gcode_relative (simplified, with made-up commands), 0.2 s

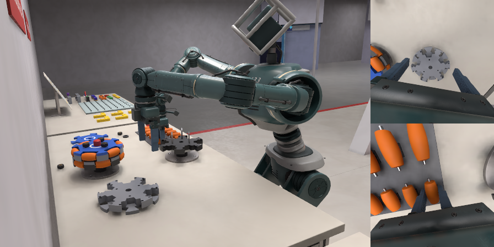R 455 -298 17, 0 1 -100, -25 97 1, 28. L 542 189 174, 1 -1 -100, -27 96 -1, 110. Base. Camera 587 1139 480, -17 -95 -26, -98 19 -4

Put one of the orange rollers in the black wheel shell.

T1 G91 G1 X0.0 Y0.0 Z0.0 A0.0 B0.0 C0.0 S0.0
